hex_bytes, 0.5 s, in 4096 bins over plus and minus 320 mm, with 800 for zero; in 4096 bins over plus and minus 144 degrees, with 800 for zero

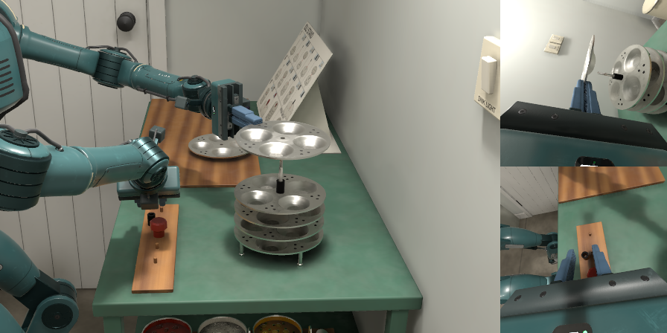R -185 561 1126, -9 71 70, 99 -1 13, 32. L 15 406 1147, 57 1 -82, 1 100 2, 3. Base. Camera 628, 1 40 92, 100 -2 0

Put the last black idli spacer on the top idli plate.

7F27FC82D800800800B6380F88D80980F8047F6FFF800800800
